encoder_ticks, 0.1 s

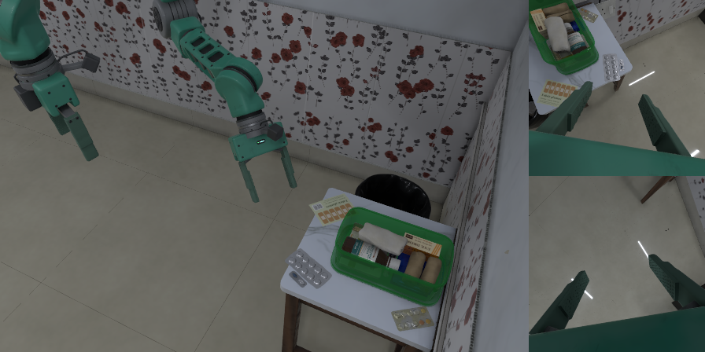R joints -16 -56 72 103 124 148 -140, 299 -130 789, 7 9 -99, 99 14 8, 104. L joints -6 -20 10 107 159 70 -25, 478 190 617, 61 -4 -79, -19 -98 -9, 78. Torso joints 137. Base. Camera 991 -192 1289, -59 41 -70, 57 82 0
1861,1407,2866,3215,3460,3734,450,104,1978,1826,2158,3262,3861,2843,1761,78,137,0,0,2048

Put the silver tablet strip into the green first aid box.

1862,1407,2867,3214,3460,3734,449,104,1959,1887,2115,3167,3832,2684,1956,75,137,0,0,2048
